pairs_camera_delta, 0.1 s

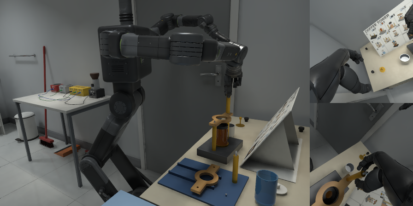R 340 -42 1004, 5 96 27, 28 -27 92, 23, tips 15 27 124, 24 66 125, 6 66 125, -10 40 66, -21 39 59. L 385 -273 1245, 5 96 26, -86 -9 50, 70, tips 15 -4 124, 24 -89 126, 6 -90 126, -10 -40 66, -22 -39 59. Base. Camera 503, -5 -96 -27

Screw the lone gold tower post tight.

R: position x=+0 y=+1 z=-1 rotation rx=+0.0 ry=+0.1 rz=+0.0 grip=-5 thumb thumb_x=+0 thumb_y=+3 thumb_z=+0 index index_x=+0 index_y=-4 index_z=+0 middle middle_x=+0 middle_y=-4 middle_z=+0 ring ring_x=+0 ring_y=+0 ring_z=+0 little little_x=-1 little_y=+0 little_z=+0 | L: position x=+0 y=+0 z=+0 grip=+1 thumb thumb_x=+0 thumb_y=+0 thumb_z=+0 index index_x=+0 index_y=+0 index_z=+0 middle middle_x=+0 middle_y=+0 middle_z=+0 ring ring_x=+0 ring_y=+0 ring_z=-1 little little_x=+0 little_y=+0 little_z=+0 | base forward=+0 left=+0 turn_left=+0.0
